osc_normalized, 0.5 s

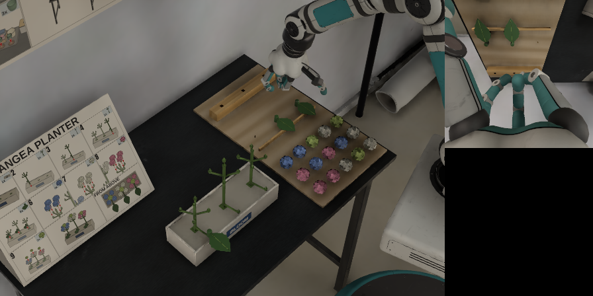R 592 -163 184, 21 -5 -98, 92 35 18, 92, tips 0 -118 127, -6 3 132, 14 20 147, 10 -16 110, -23 -7 147. Base. Camera 37 1121 1545, 32 -56 -76, -87 -49 0

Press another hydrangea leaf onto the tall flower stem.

[0.047, -0.138, -0.449, -0.006, 0.001, 0.013, -0.15, 0.000, 0.000, 0.000, 0.000, 0.000, 0.000, 0.000, 0.000, 0.000, 0.000, 0.000, 0.000, 0.000, 0.000, 0.000, 0.000, 0.000, 0.000]
